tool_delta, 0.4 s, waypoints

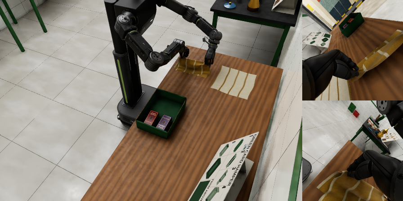R 153 1196 1473, 0 100 0, 49 0 87, 0, tips 11 31 105, 18 41 105, 4 42 106, -11 38 102, -23 40 91. L 323 1196 1379, 0 100 -1, 43 1 90, 0, tips 13 -30 105, 20 -42 105, 3 -42 105, -11 -38 102, -23 -40 92. Base. Camera 2075, -5 75 66, 100 7 0

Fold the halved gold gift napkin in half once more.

R501524530500500500500t503515495i499492496m500496498r500500500l500500500 L500525530500500500500t500485495i497508497m500504498r500500500l500499500 B500500500
